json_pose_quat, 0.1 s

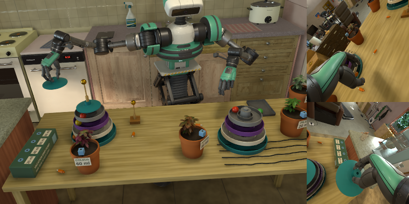R 219 -781 326, 0 -1 -100, 51 -86 0, 22, tips 15 27 124, 26 61 126, 6 66 125, -10 42 56, -22 42 51. L 425 111 180, 0 -1 -100, -70 71 0, 46, tips 15 -16 124, 24 -76 125, 7 -77 126, -10 -40 66, -21 -39 60. Base. Camera 1609 -597 918, -83 21 -51, 27 96 -5
{"right": {"position": [0.219, -0.781, 0.326], "rotation": [0.003, 0.964, 0.266, -0.002], "gripper": 0.022, "thumb": [0.015, 0.027, 0.124], "index": [0.026, 0.061, 0.126], "middle": [0.006, 0.066, 0.125], "ring": [-0.010, 0.042, 0.056], "little": [-0.022, 0.042, 0.051]}, "left": {"position": [0.425, 0.111, 0.180], "rotation": [0.002, 0.381, -0.925, 0.003], "gripper": 0.046, "thumb": [0.015, -0.016, 0.124], "index": [0.024, -0.076, 0.125], "middle": [0.007, -0.077, 0.126], "ring": [-0.010, -0.040, 0.066], "little": [-0.021, -0.039, 0.060]}, "base": [0.000, 0.000, 0.000]}

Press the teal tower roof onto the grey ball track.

{"right": {"position": [0.236, -0.746, 0.364], "rotation": [0.003, 0.955, 0.296, -0.002], "gripper": 0.007, "thumb": [0.021, 0.067, 0.105], "index": [0.020, 0.038, 0.116], "middle": [0.005, 0.045, 0.116], "ring": [-0.010, 0.043, 0.056], "little": [-0.021, 0.041, 0.051]}, "left": {"position": [0.426, 0.111, 0.179], "rotation": [0.004, 0.381, -0.925, 0.001], "little": [-0.021, -0.039, 0.059]}}
